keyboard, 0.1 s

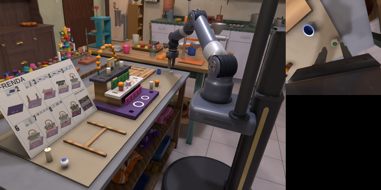R 241 518 1598, 0 100 0, 63 0 78, 46. Base. Camera 595, 2 44 90, 100 -4 0

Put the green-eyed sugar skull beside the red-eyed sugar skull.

> f1 w1
